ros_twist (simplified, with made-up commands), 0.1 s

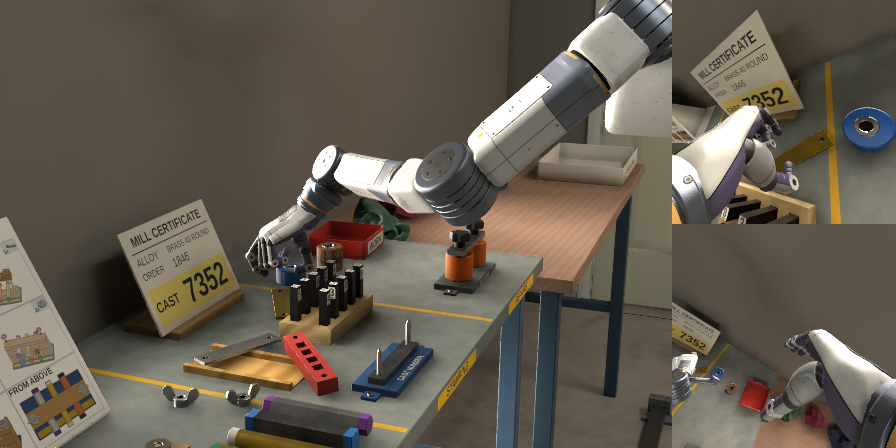R 625 8 1422, 0 0 -100, 100 0 0, 96, tips 15 -12 123, 21 106 124, 4 106 125, -13 107 122, -28 104 102. L 660 201 900, 0 0 -100, -86 -50 0, 28, tips 16 -17 108, 16 -77 110, 6 -44 74, -10 -40 66, -21 -39 59. Camera -110 1696 1460, 39 -88 -27, -91 -40 0

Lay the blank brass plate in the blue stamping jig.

right_twist: {linear: {x: 0.000, y: 0.000, z: 0.000}, angular: {x: 0.00, y: 0.00, z: 0.00}}
right_gripper: {position: 0.096}
right_thumb: {thumb_x: 0.000, thumb_y: 0.000, thumb_z: 0.000}
right_index: {index_x: 0.000, index_y: 0.000, index_z: 0.000}
right_middle: {middle_x: 0.000, middle_y: 0.000, middle_z: 0.000}
right_ring: {ring_x: 0.000, ring_y: 0.000, ring_z: 0.000}
right_little: {little_x: 0.000, little_y: 0.000, little_z: 0.000}
left_twist: {linear: {x: -0.004, y: 0.010, z: -0.050}, angular: {x: 0.00, y: 0.00, z: 0.04}}
left_gripper: {position: 0.023}
left_thumb: {thumb_x: 0.000, thumb_y: -0.005, thumb_z: -0.011}
left_index: {index_x: 0.000, index_y: 0.000, index_z: 0.000}
left_middle: {middle_x: 0.000, middle_y: 0.000, middle_z: 0.000}
left_ring: {ring_x: 0.000, ring_y: 0.000, ring_z: 0.000}
left_little: {little_x: 0.000, little_y: 0.000, little_z: 0.000}
